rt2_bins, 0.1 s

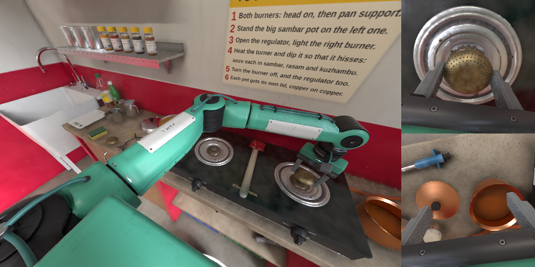R 462 -523 996, 0 0 -100, 0 100 0, 110. L 552 -183 924, 0 -1 -100, 43 90 -1, 67. Base. Head 27 40. Camera 131 35 1364, 68 35 -64, 45 -89 0

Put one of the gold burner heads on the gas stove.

0 128 128 128 128 128 128 0 130 127 123 128 128 128 123 128 128 128 128 128
